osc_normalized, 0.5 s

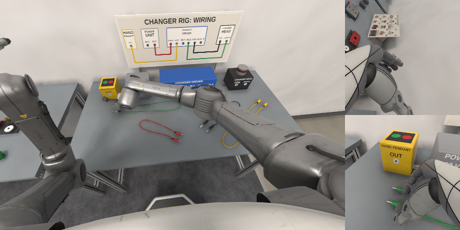R 656 249 30, -2 52 -85, 100 -2 -4, 11, tips 17 31 122, 18 70 124, 7 47 80, -11 44 71. L 557 453 440, 100 -6 5, -7 -95 31, 104, tips 9 10 133, 25 -112 135, 7 -113 135, -11 -113 131. Base. Head -7 53. Camera 130 -5 627, 60 -7 -80, -12 -99 0

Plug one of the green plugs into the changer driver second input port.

[0.005, 0.034, -0.091, 0.000, 0.000, 0.000, 0.77, 0.001, -0.007, 0.000, 0.000, 0.000, 0.000, 0.000, 0.000, 0.000, 0.000, 0.000, 0.000, 0.000, -0.002, 0.001, 0.000, 0.000, 0.000, -1.00, 0.000, 0.000, 0.000, 0.000, 0.000, 0.000, 0.000, 0.000, 0.000, 0.000, 0.000, 0.000, 0.000, 0.000, 0.000, 0.000, 0.000]
